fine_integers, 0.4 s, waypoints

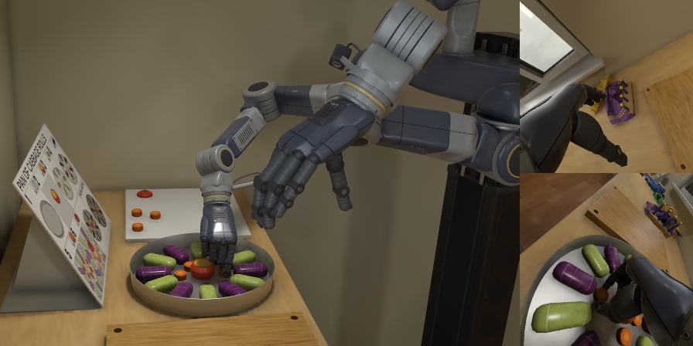R 462 -143 27, 0 0 -100, 25 97 0, 11, tips 15 28 124, 15 63 125, 7 45 63, -10 43 56, -22 42 51. L 580 379 387, 0 0 -100, -100 0 0, 96, tips 15 12 123, 21 -106 124, 4 -106 125, -13 -107 122, -28 -104 102. Base. Camera 945 1009 675, -41 -85 -32, -91 42 5
46203,-14331,2691,3942,31137,-15,1084,1522,2821,12411,1531,6337,12506,679,4473,6265,-1006,4311,5585,-2177,4153,5122,58006,37925,38734,22217,-22211,-35,9600,1509,1202,12308,2107,-10567,12423,400,-10621,12529,-1251,-10689,12155,-2812,-10439,10221,0,0,0

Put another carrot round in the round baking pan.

46184,-14338,2080,3944,31113,-6,0,1533,3365,12256,1584,5775,12349,677,4476,6258,-1019,4341,5558,-2111,4080,5136,58011,37939,38673,22207,-22208,-38,9600,1508,1202,12308,2107,-10567,12423,400,-10621,12529,-1251,-10689,12155,-2812,-10439,10221,-2,-1,2
